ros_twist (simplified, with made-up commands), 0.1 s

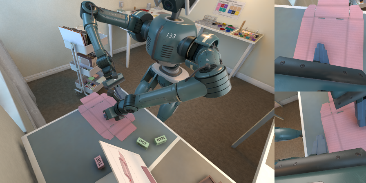R 379 1 828, -9 59 -80, 100 2 -10, 0. L 504 34 798, 23 -59 -77, -96 -2 -27, 0. Base. Camera 736 425 1375, -56 -49 -67, -72 69 9

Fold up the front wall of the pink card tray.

right_twist: {linear: {x: 0.000, y: 0.000, z: 0.000}, angular: {x: 0.00, y: 0.00, z: 0.00}}
right_gripper: {position: 0.000}
left_twist: {linear: {x: 0.000, y: 0.000, z: 0.000}, angular: {x: 0.00, y: 0.00, z: 0.00}}
left_gripper: {position: 0.000}
cmd_vel: {linear: {x: 0.000, y: 0.000}, angular: {z: 0.00}}
